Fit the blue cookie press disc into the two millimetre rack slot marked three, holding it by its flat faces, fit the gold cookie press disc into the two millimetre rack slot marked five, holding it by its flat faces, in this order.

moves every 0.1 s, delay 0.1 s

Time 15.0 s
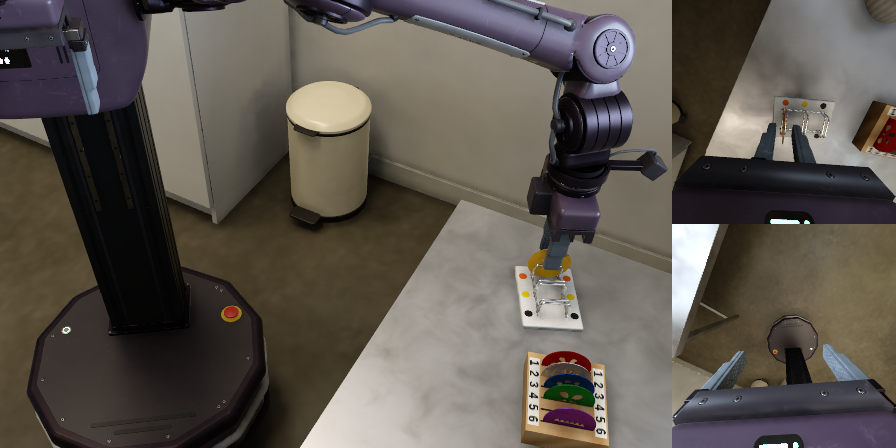C545 R422609399500600500401500486110e350544424 L567674412500600500494500400022e496581425

hold
hold
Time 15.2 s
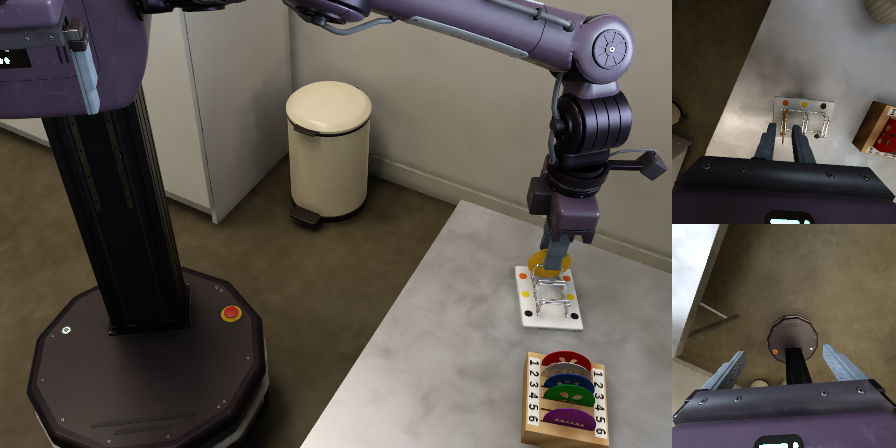C545 R422609399500600501401500486110e350544424 L568674412500600500494500400022e496581424

hold
L498498501
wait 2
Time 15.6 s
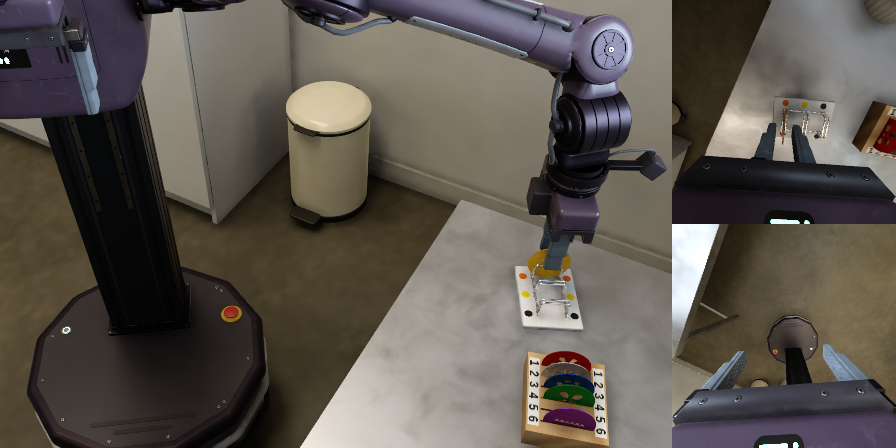C545 R422609399500600500401500486110e350544424 L567674412500600500494500400022e495581424

hold
hold
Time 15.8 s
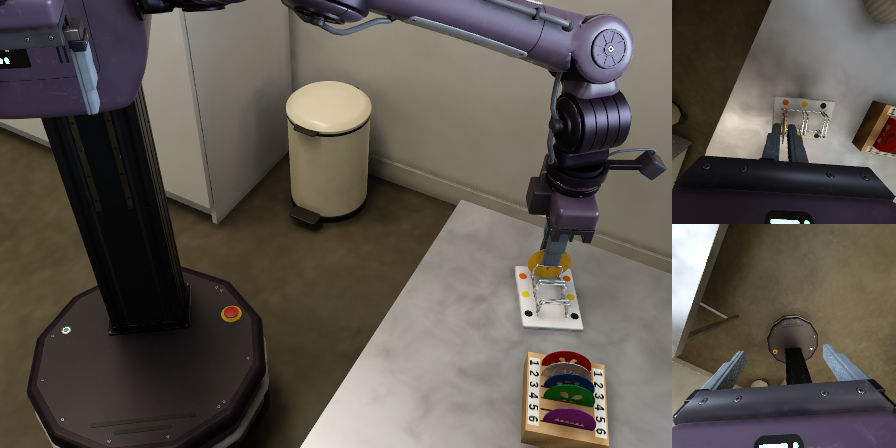C545 R422609399500600500401500486110e350544424 L567674412500600500494500400001e495581424

hold
L499499501
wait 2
